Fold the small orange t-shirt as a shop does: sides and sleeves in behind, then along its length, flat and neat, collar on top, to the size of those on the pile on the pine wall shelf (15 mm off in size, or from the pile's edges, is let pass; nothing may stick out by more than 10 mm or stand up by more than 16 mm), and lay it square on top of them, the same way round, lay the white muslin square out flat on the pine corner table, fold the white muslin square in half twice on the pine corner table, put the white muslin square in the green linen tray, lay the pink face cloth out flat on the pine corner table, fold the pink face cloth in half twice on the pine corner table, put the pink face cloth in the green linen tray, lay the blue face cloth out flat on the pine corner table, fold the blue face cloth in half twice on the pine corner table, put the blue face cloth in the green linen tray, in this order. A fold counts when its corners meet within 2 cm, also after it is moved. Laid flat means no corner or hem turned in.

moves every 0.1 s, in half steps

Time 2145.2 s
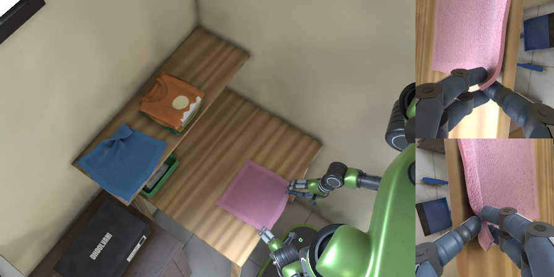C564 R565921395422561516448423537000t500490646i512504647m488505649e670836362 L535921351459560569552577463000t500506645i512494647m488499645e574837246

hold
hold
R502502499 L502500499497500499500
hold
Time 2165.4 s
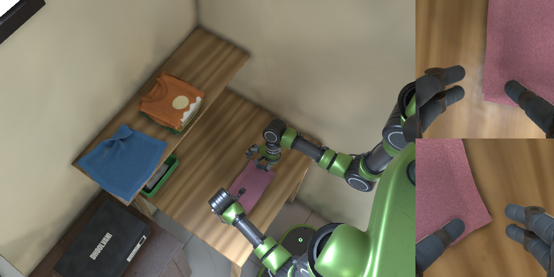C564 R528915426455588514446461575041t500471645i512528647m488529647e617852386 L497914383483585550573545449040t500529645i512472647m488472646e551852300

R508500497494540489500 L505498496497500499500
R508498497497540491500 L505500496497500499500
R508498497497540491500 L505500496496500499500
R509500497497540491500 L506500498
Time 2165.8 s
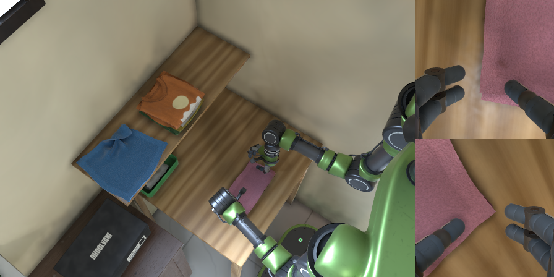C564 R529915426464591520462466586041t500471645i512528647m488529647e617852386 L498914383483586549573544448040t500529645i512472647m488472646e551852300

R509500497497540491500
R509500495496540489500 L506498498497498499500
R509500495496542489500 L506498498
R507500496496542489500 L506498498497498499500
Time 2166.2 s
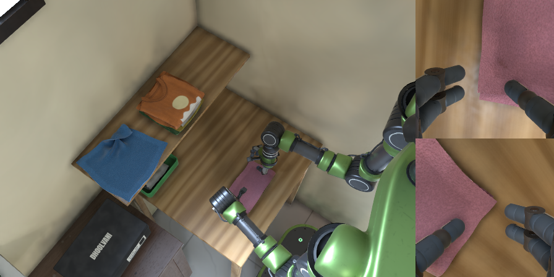C564 R531915426475593525479469593041t500471645i512528647m488529647e617852386 L498914383483586547574543448040t500529645i512472647m488472646e551852300

R509500495495540491500 L506500498
R509500495495540491500 L506500498497500499500
R509500495495540491500 L505500496497500499500
R509498495496540489500 L505500496
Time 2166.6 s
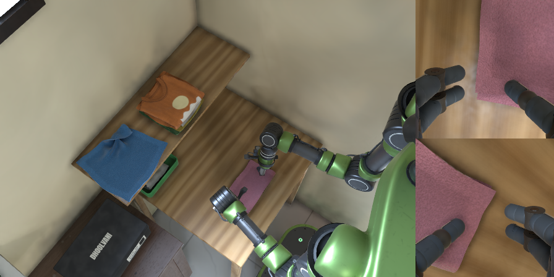C564 R532915425486595527499472596041t500471645i512528647m488529647e616852386 L499914383484587546574542447040t500529645i512472647m488472646e551852300

R509498495496540489500 L505500496497500499500
R511498494496540489500 L506500498
R510500492497540491500 L506498498496498499500
R510502492497540491500 L506500498
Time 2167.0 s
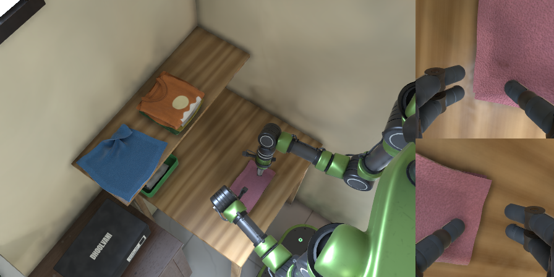C564 R534915425497596527518474595041t500471645i512528647m488529647e615852386 L500915382484588545575541447040t500529645i512472647m488472646e551852301

R510506492497540491500 L506506498
R508514493495540491500 L505512496497500499500
R506520494495532491500 L505520496
R504524494498524494500 L503524497
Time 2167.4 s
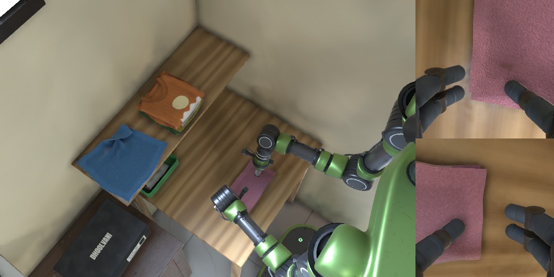C564 R535917424508597524537474589041t500471645i512528647m488529647e614852387 L500916382484589543575539447040t500529645i512472647m488472646e551852301

R503522497 L504524499
R503520497 L502520499
R501512497500502500500
L501508497
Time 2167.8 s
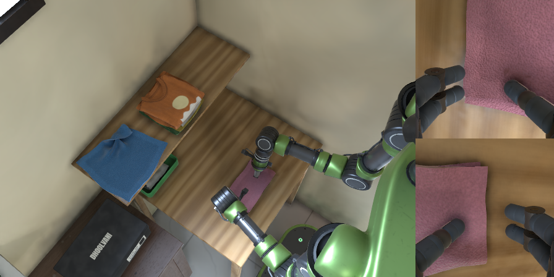C564 R536920423511597524541474587040t500471645i512528647m488529647e614852387 L501920382484589543575539447039t500528645i512472647m488472646e551852301

hold
Rt500499501
L500502500t500502501
hold
R501502502500498500500 L502502499500498500500t500503501
R497502503502492499500t500498501 L508502493498492501500t500503501
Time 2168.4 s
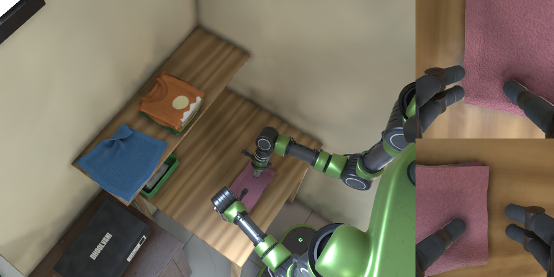C564 R535921423511597523541474587039t500472645i512528647m488529647e613852387 L501920382485589543575539447038t500528645i512472647m488472646e550852301

R491502505503484501500 L514502487498484501500
R487502506504476501500 L521502480498476501500t500504501
R485502505505472502500t500497501 L524502477498472501500
R482502504505470502500 L528502476497470499500t500505501
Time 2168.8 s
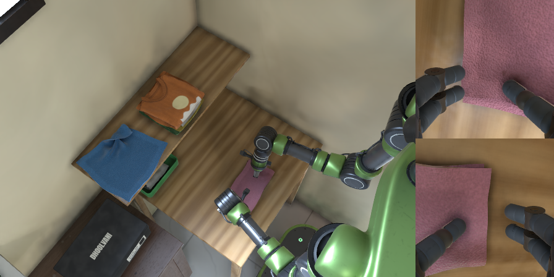C564 R534921424508596525532473591039t500472646i512528647m488529647e612852388 L503920380480589540580538454038t500527645i512472647m488472646e553852298

R480502505505470502500 L530504475497470499500t500506501
R479500505505468502500 L532502476497468499500
R474500505506464504500 L534504476497466497500
R472502503506462504500t500496500 L536502475497464497500t500506502
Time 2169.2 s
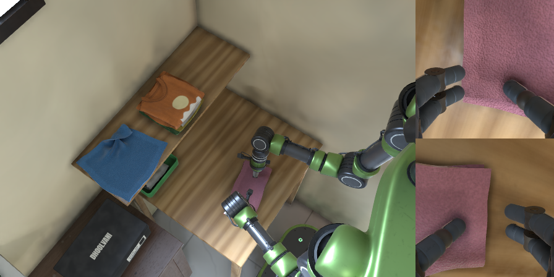C564 R530920425502596528517472594040t500472646i512528647m488529647e610851389 L507920376474590535587537468038t500528645i512472647m488472646e557852294

R471502501506460504500 L538504474497462497500t500506502
R468502500508458504500 L540504476499458496500t500507502
R466500499506456506500 L543504477499456496500
R465500495506454506500 L545504478499454496500t500507501
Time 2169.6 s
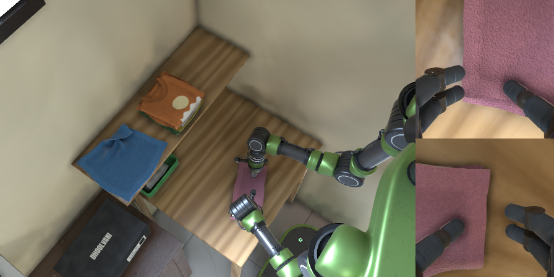C564 R525920425493595531497469595041t500471645i512528647m488529647e607851390 L512920373469591528593535487039t500528646i512472647m488472646e560852288

R464500493506452506500t500497501 L547504482497454497500
R461500490506450506500 L549504483497452497500t500507501
R460502488505450509500 L550504485498452494500
R461502484503450509500 L551506487498452494500
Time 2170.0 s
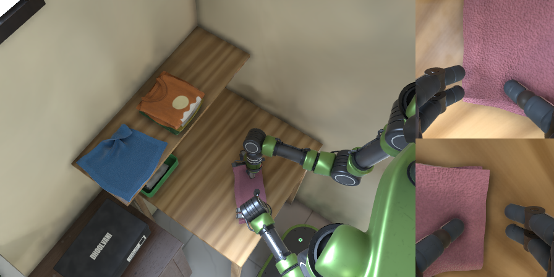C564 R519920424482594530474466590041t500470645i512528647m488529647e603850391 L519920370465592518594533510039t500529646i512472647m488472646e563852283

R462502481503450509500t500498501 L549506490498452494500t500507500
R463502479503450508500 L551506493499452496500
R464502476503450508500 L549504496499452496500
R468502475503452508500 L548504498501454496500
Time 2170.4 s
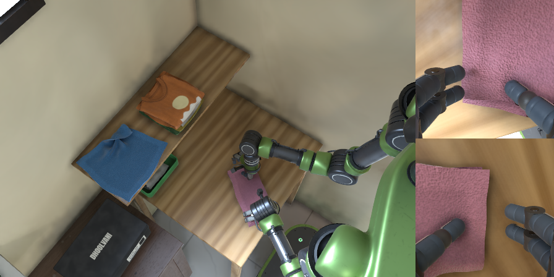C564 R513920421470592525453463580040t500471645i512528647m488529647e601850391 L526920369464593508589531534040t500529645i512472647m488472646e563851279

R469502472503452509500 L546504499501456496500
R471502472501456508500 L545504502501458496500t500506501
R475500470501458508500 L543504502501460496500
R477502470501460508500 L539504504501462496500
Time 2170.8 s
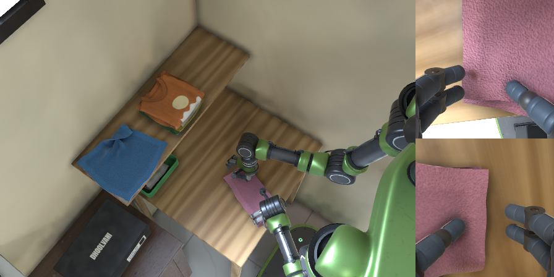C564 R508920417462591517436461566040t500471646i512528647m488529647e598849391 L533920369465594501579529553041t500530645i512472647m488472646e561851277

R481502470501462508500 L537504504501462496500t500505502
R483502470500464506500 L535504503499466496500
R486502471500466506500 L533504504499468496500t500504502
R488502470499466504500 L531504504499470496500
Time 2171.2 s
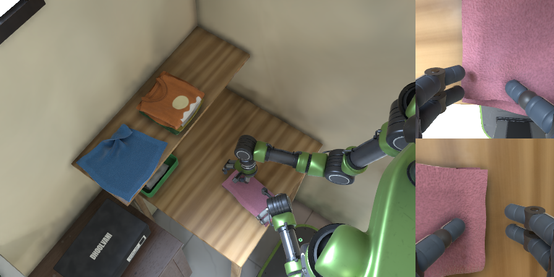C564 R504919412456589509426458553040t500471646i512528647m488529647e597849391 L538920370468594494568527568041t500530646i512472647m488472646e560851277

R490502472499468504500 L529506505501470496500
R493502473499472504500 L527506504501474497500t500505501
R496502476499478504500t500497501 L524504502501478497500
R500502481 L521504499
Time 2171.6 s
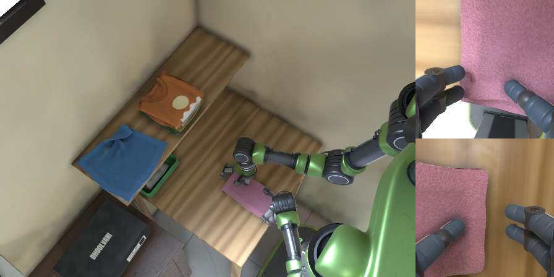C564 R503919408453588502420457541040t500471646i512528647m488529647e597849390 L542920371470595491558526577040t500529646i512472647m488472646e559851278

R504502486499492503500 L516504497t500505500
R505502490t500496500 L513504494
R508502491 L509504490
hold
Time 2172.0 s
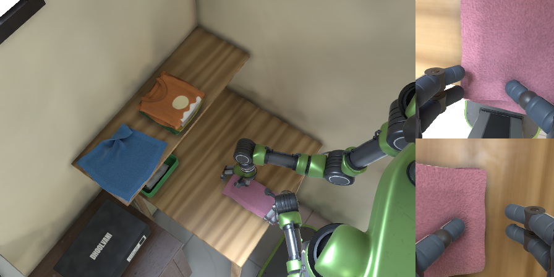C564 R503919406453588500419456539041t500471645i512528647m488529647e597849390 L544920371471595490556525579041t500530646i512472647m488472646e558851277

L506504494498500501500
hold
Lt500502501
Rt500498501
hold
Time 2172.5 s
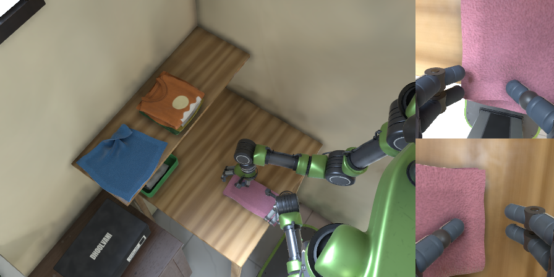C564 R503919406452588499419456539041t500470645i512528647m488529647e598849390 L544920371471595490556525579041t500531646i512472647m488472646e558851277

Rt500495501i500502500m500502500 L502504495t500504500i500498500m500497500
R505504496 L504504494t500505500
R507504496t500494501 L506504492m500498500
R509504495 L508504491
R511502494 L508502493i500499500
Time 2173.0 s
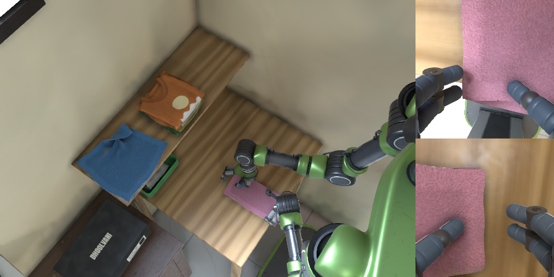C564 R504919405452588499419456539043t500470646i512530647m488530647e598849390 L544920370471595490556525579045t500532645i512470647m488470646e558851277

R509490495t500494501 L508492493
R508478497 L506480494
R504468499t500494500 L503468497
R506464500 L501462497498502501500
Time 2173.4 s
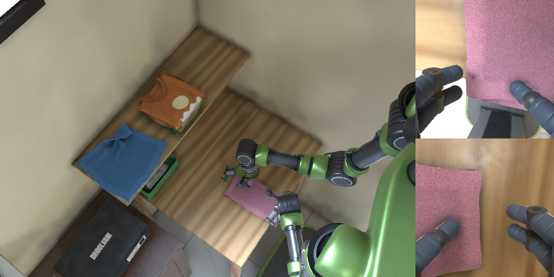C564 R505917405452588499419456539048t500465646i512530647m488530647e600850389 L545918369471595490556526579048t500535646i512470647m488470646e558851276

R527470497501500504500t500502499 L501468491501510504500t500498500
R550480498500500506500t500504500 L501478483503518508500t500497500
R573490496501498508500 L500488477504526511500
R579494496499498509500t500503500 L499492473505530513500
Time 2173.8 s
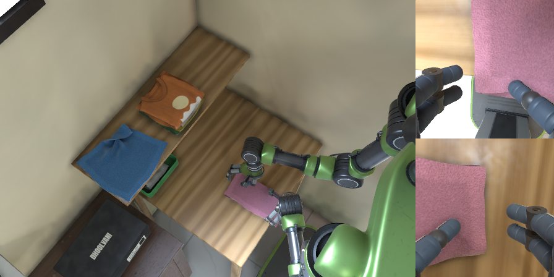C564 R510913405450587499420454538046t500467646i512530647m488530647e607851388 L545914367468594493561527575046t500533646i512470647m488470646e558850273

R583496495499498509500 L499494473505532515500
R583496497499500509500 L499494471505532515500
R583496497499500509500 L497494473505530513500
R583496497499500509500 L497494472505530513500
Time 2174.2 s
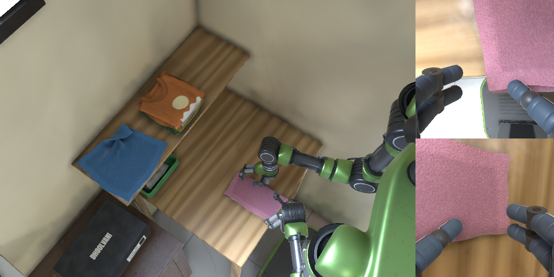C564 R523912404446584499422451538045t500468646i512530647m488530647e621852384 L544913363460592502571530564045t500532646i512470647m488470646e558848266

R583496497501498510500 L499494471505530513500
R583498495501498510500 L499494471505532515500
R582498493501500510500 L499496473505532515500
R576498489499500509500 L500498477505532515500
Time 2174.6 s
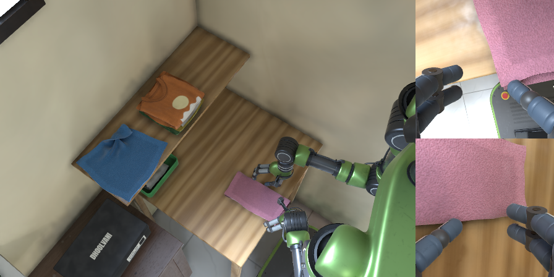C564 R536912404442581498424447538045t500468646i512530647m488530647e634851378 L544912360454588511578534552045t500532646i512470647m488470646e558846259

R570500482499500509500 L504500480503534516500
R564502476499498511500 L507502483503534516500
R557506470499498511500 L509504489505536515500
R552508466499500511500 L512506492505536515500
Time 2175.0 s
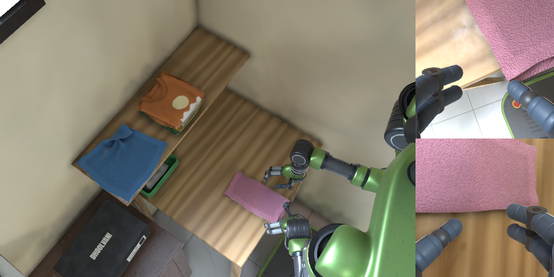C564 R546912401438578497427443538045t500468646i512530647m488530647e645848372 L544912357450584522583540538045t500532646i512470647m488470646e556843253

R548508462499500511500 L513508494505538515500
R548508460499500511500 L513508495506538517500
R550508460499498511500 L513510494506538517500
R550508460499498511500 L513510495506538517500
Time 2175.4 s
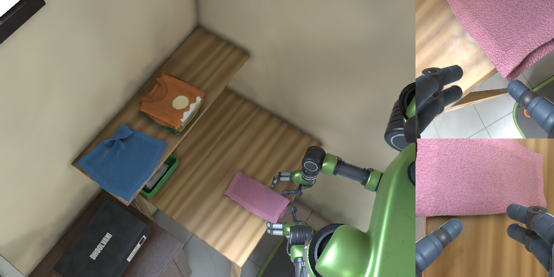C564 R553913395433574497430439538045t500468646i512530647m488530647e655845368 L546913356449578535586546522045t500532646i512470647m488470646e554841250

R548508460499498511500 L513510495505538515500
R548508460499500511500 L513508495505538515500
R548508460499500511500 L513508495505538515500
R547508463499500511500 L513508495506538517500
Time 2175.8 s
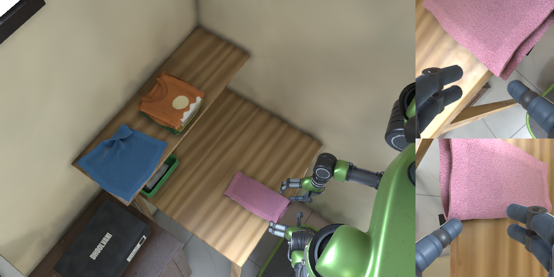C564 R561915389429570497434435537045t500468646i512530647m488530647e665840365 L548915356451573548584553506045t500532646i512470647m488470646e552840247

R543510464499498511500 L511510496506538517500
R538512468499498511500 L509512497506538517500
R526516472499498511500 L506516500505536515500
R516518480499500511500 L506518504505536515500
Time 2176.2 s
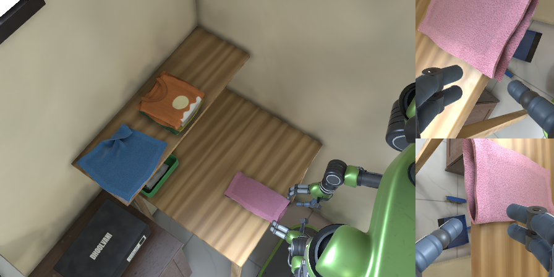C564 R567916383425566496437432537045t500468646i512530647m488530647e672835364 L550916356455567559579561491045t500532646i512470647m488470646e550838244

R506520485499500511500 L504522507505536515500
R499524490499500511500 L503524509505536515500
R493526492499498511500 L501526510505534515500
R490526495499498511500 L499526511505534515500
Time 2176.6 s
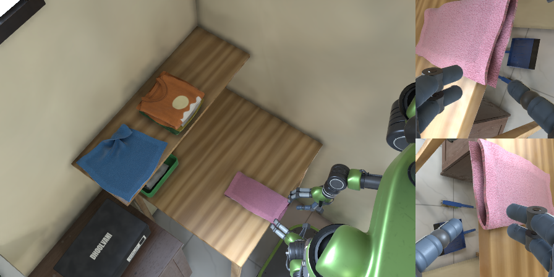C564 R567920381421562496441428537045t500468646i512530647m488530647e674834366 L550920357462562569570568478045t500532646i512470647m488470646e553838244

R490526495499498511500 L499526511505534515500
R490526495499500511500 L499526511505536515500
R489526493499500511500 L499526511505536515500
R490524495499500509500 L500524513505534513500
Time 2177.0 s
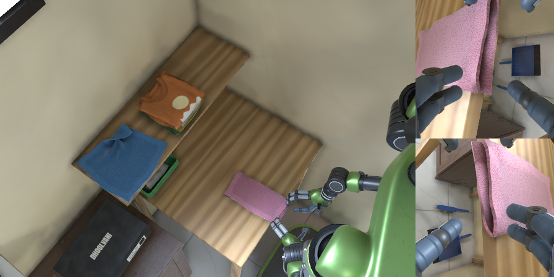C564 R565924380418557495446425537045t500468646i512530647m488530647e672835367 L551924359471557577559574468045t500532646i512470647m488470646e558839246

R492518496 L501518508503524509500
L501510504502514506500
hold
hold
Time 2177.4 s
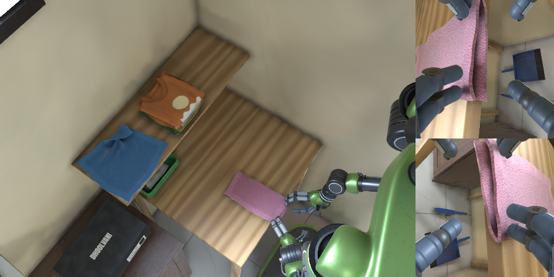C564 R564926380417555495447424537045t500468646i512530647m488530647e671836368 L551926360477554581552577463045t500532646i512470647m488470646e561840247

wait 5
R498502501
hold
hold
hold
R490500508 L490500508
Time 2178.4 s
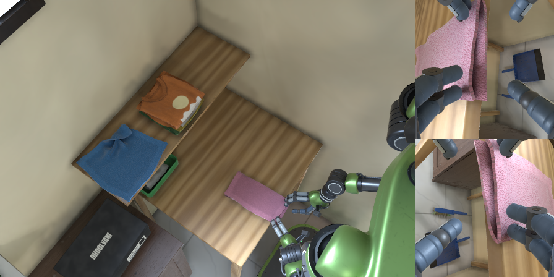C564 R564926380417555495447424537045t500468646i512530647m488530647e671836368 L551926360478554581552577463045t500532646i512470647m488470646e561840247

R482500515 L482500515
R473500520 L473500520
R470500523 L470500523
R468498524 L468500524
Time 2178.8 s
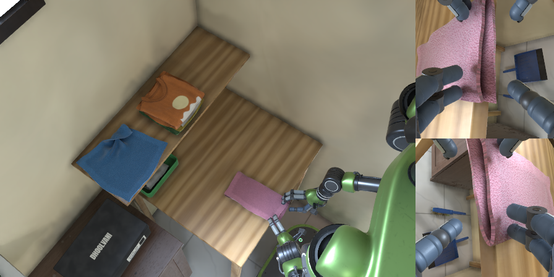C564 R561926382417555495447424537045t500468646i512530647m488530647e667838366 L548926362478554581552577463045t500532646i512470647m488470646e565841250

R470498523 L469498521
R476492517 L476492517
R486488509 L486486509
R493482504501500502500 L493482504
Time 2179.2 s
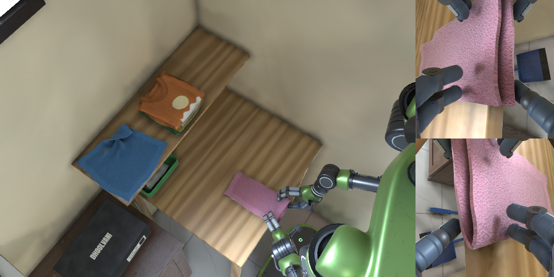C564 R557926385417555494447424537045t500468646i512530647m488530647e664840365 L544926365478554581552577463045t500532646i512470647m488470646e569843253

R496480501 L496480501
R498478501 L498480501
R498478501 L498478501
R498478501 L499478503
